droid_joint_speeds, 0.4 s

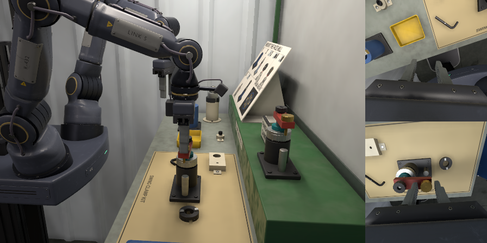R joints -3 26 2 89 -23 69 14, 488 -226 154, -1 0 -100, 1 -100 0, 37. L joints -31 16 -7 100 -17 73 5, 401 117 206, -1 0 -100, -43 -90 0, 43. Torso joints 531. Base. Camera 541 -916 442, -8 95 -31, 100 8 0

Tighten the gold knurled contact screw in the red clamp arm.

[0.26, 0.01, 0.36, 0.01, -0.16, 0.05, -1.94, 0.66, 0.00, 0.00, 0.00, 0.00, 0.00, 0.00, 0.00, 0.61, 0.000, 0.000, 0.000, 0.000]
